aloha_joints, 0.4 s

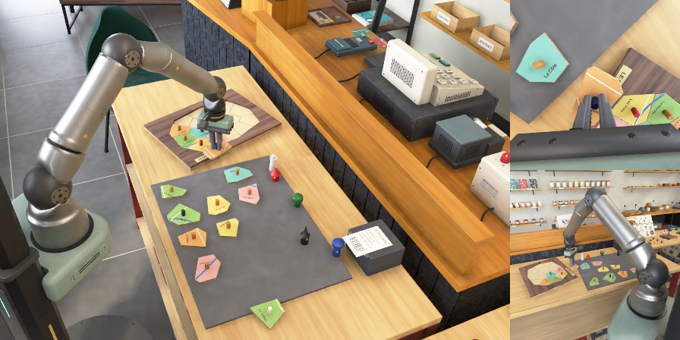R joints 10 42 -5 92 5 47 -32, 592 -136 72, 0 0 -100, -25 97 0, 10. Torso joints 505. Base. Camera -535 -923 1134, 66 37 -65, 50 -87 1
[0.182, 0.726, -0.086, 1.602, 0.082, 0.816, -0.552, 0.09, 0.505, 0.000, 0.000, 0.000]

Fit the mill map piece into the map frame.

[0.111, 0.784, -0.159, 1.487, 0.148, 0.881, -0.261, 0.00, 0.505, 0.000, 0.000, 0.000]
